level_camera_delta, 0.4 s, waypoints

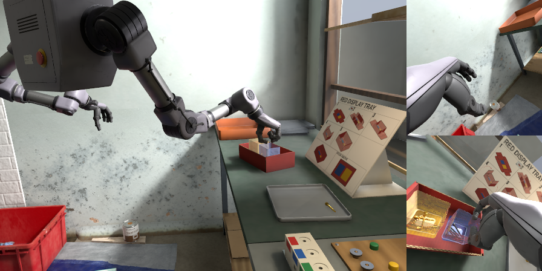R 251 352 1192, 1 100 0, 99 -1 11, 5, tips 15 32 109, 22 61 110, 5 43 74, -11 40 65, -27 37 59. L -492 280 1435, 8 97 23, -31 24 -92, 70, tips 15 -4 124, 24 -89 125, 5 -89 125, -15 -90 122, -37 -90 109. Base. Camera 450, -1 25 97, 100 5 0

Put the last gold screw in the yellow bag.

R540502348500509493501t501499500i500500500m500500501r500500500l500500500 L500500499500500500500t500499500i500500500m500500500r500500500l500500500 B500500500
